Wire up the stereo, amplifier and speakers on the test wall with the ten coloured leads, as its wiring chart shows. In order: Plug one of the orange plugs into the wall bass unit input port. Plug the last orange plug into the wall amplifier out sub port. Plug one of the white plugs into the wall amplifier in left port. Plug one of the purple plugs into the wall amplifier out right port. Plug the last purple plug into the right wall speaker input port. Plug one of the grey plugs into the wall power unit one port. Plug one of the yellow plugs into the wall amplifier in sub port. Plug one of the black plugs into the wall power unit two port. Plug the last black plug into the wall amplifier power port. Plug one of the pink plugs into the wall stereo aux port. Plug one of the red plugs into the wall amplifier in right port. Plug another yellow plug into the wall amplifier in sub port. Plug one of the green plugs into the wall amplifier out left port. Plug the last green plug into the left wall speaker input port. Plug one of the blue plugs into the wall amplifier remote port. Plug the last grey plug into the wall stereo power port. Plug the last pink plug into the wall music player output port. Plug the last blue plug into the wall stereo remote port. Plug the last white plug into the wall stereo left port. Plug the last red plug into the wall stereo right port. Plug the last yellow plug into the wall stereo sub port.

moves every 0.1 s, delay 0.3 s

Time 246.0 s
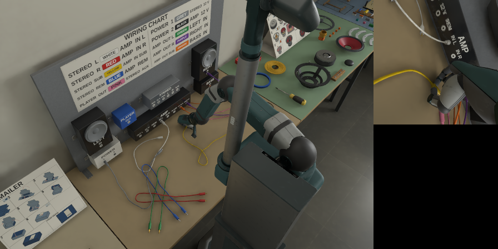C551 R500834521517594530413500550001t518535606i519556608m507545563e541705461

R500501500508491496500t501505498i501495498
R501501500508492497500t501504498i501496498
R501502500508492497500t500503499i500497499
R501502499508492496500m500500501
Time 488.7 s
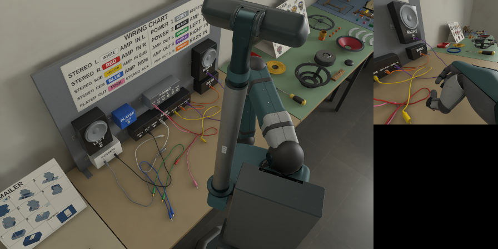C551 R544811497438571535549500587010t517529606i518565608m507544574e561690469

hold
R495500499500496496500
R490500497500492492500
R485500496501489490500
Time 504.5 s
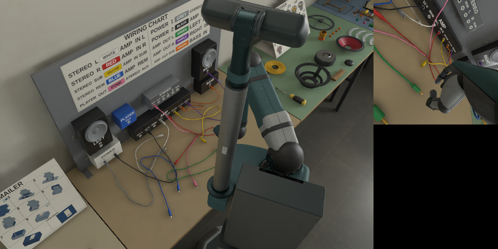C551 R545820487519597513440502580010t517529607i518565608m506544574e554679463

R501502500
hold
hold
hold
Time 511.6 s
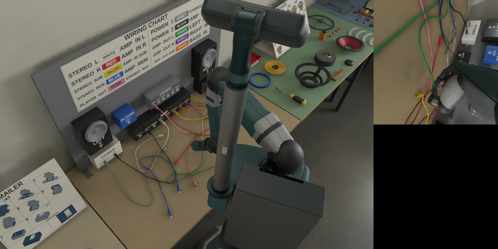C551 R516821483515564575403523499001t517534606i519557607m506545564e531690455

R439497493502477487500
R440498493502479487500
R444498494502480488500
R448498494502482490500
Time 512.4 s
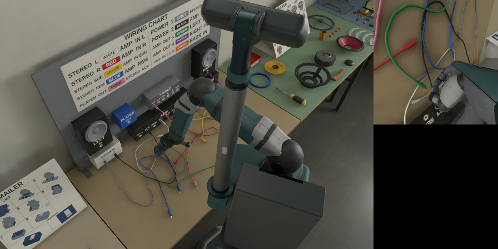C551 R465819480488558580438559448000t518540604i520551604m506545564e514686436

R479507511500499499500t500502502
R486506511t500501501i500502502
R494503506t500505497i500496497m500500501
R498500501t500503498i500496498m500500497
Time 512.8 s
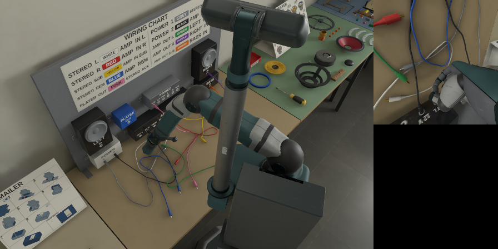C551 R451820483483558579449563442000t518540606i519551607m507543569e510693434

Ri500497499
Rm500500497
Rm500500498
Rt500499499i500501499
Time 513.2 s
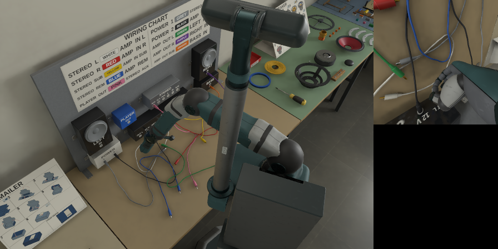C551 R448821485483558579449564442000t518541606i519551608m507543572e510697435

Rt500493501i499508500m500500502
Rt500489500i499513500
Rt500489501i498512500
Rt500493501i499507500m500500502
Rt500498500m500500503
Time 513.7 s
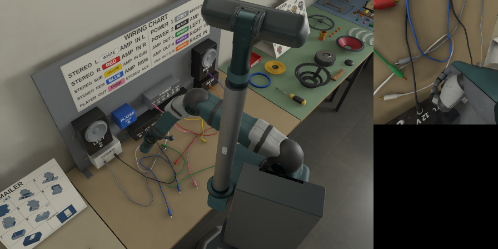C551 R448821485483558579448563442000t517537607i519556607m507543571e510697435

hold
hold
R501497497
R502494493500499500500i500499500
R503491489500498500500
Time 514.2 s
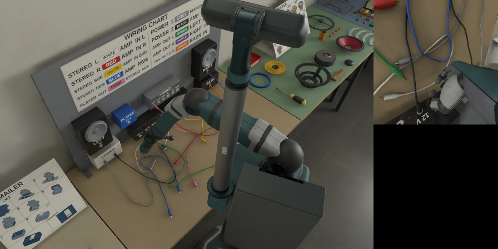C551 R448821485483558579448563442011t517529607i517565608m507543574e510697435

R504489486500498500500
R504490485500498500500
R503491487
R502494492500499500500
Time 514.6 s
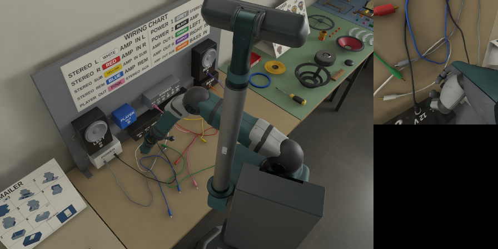C551 R449819482482558579449564442010t517529607i517565608m507543574e510693434

hold
hold
Rt500497500i500504500
Rt498485504i498515503
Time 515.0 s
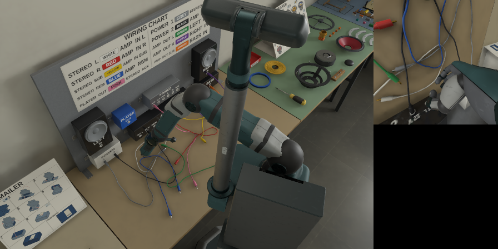C551 R450815477480558579451563441010t517529607i518565608m507543574e510688431

Rt497482509i498518509
Rt497485508i498514508
hold
Rt500497501i500502501
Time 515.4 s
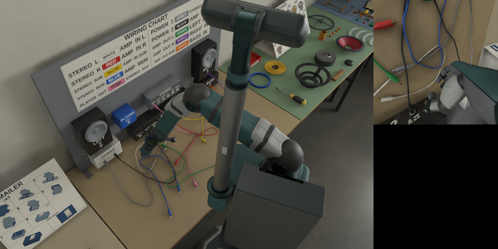C551 R450815477480558579451563441023t516520609i516574610m507543574e510688431

hold
hold
R502499497497504501500t501507493i501491491
R504498494495509503500t501512491i501488491
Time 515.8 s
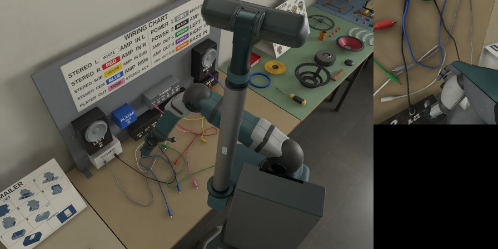C551 R450815477480558579451563441039t515509616i515584616m507543574e510688431

R506498493494513505500t501511492i501490493
R508498492492515506500t501508496i501492498
R509497490490518507500t502509499
R510497488489520508500i501495500
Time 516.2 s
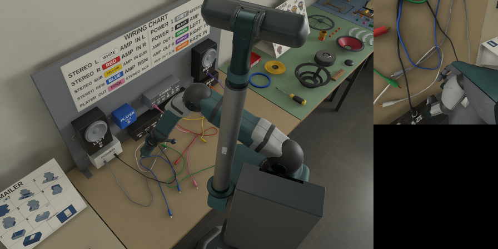C551 R452815475485561578443559442026t516518609i516574608m507543574e510687431

R511497488488522509500t500501500i500499500
R512497488488523509500t500498499i501495499m500500498
R512497489488523509500t500500499i500498500m499500500
R512497489487522509500t500503500
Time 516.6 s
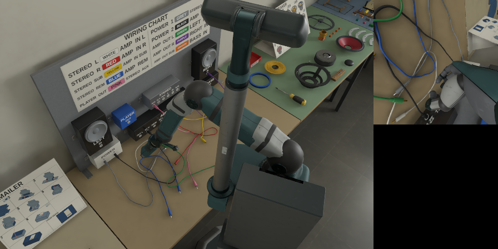C551 R456814471498572570422543454013t517527607i517567608m507543574e511684430

R512497489487522509500t500503499i500497499m499500500
R512497489487522509500t500502500i500500501m500500501
R513498489487523509500t500502499i500497499m500500499
R513498489487523509500t501500501i500501501m500500501
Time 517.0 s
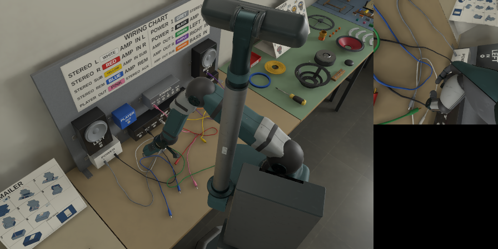C551 R462813465509584553405524478011t517528606i518565607m506543574e512680429

R513497489487522509500t500500501i500501500
R513498489487522510500t500499501
R513498490487522510500
R514498490487522510500
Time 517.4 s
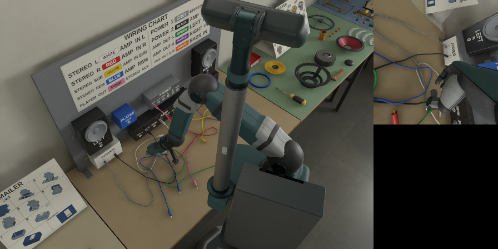C551 R468813459511594531401509509009t518530606i518564608m506543574e514676429

R514498490487522510500
R514499489487521509500
R513499490488520509500
R513499491489519509500
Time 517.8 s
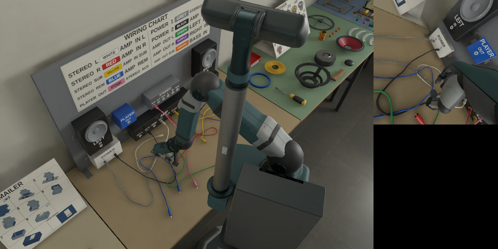C551 R473812454503599510409499541010t517529606i518565608m506543575e516674430

R513502491490517508500
R512508490491514507500
R511517489494508504500
R510523490497503501500
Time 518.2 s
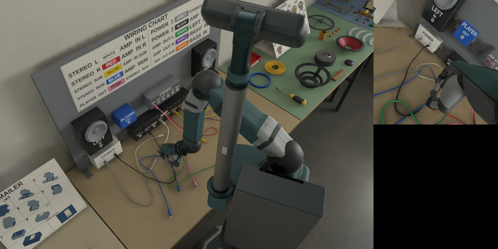C551 R478811449490599493426497567010t517529606i518565608m506543575e517673430

R509522492
R507519494
R504514496
R502508497
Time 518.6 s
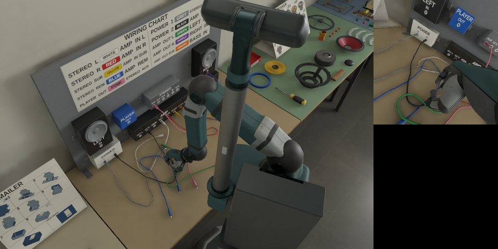C551 R483819444484598486433499575010t517529606i518565608m506543575e514679432

R502504498
R502502499
hold
hold
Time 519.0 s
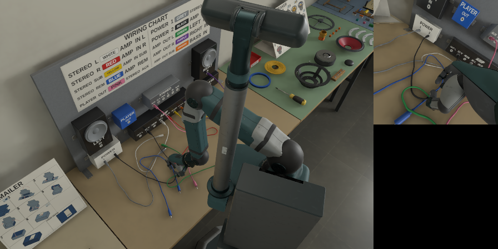C551 R484824442484598486433499574010t517529606i518565608m506543575e512686433

R495505495499500501500
R490510491498500502500
R488513490498499502500
R489514490498499501500
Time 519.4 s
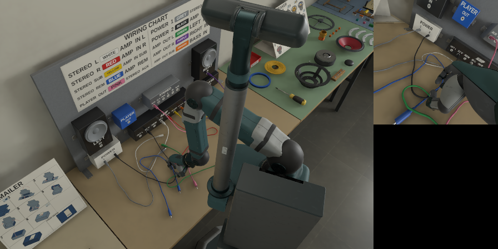C551 R484825442483598486433499574010t517529606i518565608m506543575e512686433

R493514493
R497513496499500501500
R499510499
R500508500t500505500i500495500
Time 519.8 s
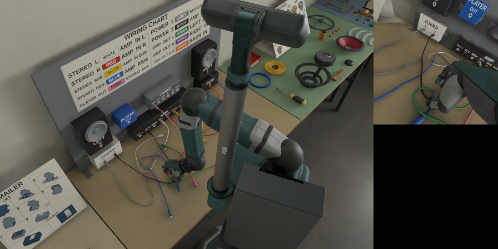C551 R479831438482597483432500574010t517529606i518565608m506543575e508692430

R500504500
Ri500495500
Rt500498500i501495500
Ri501495500
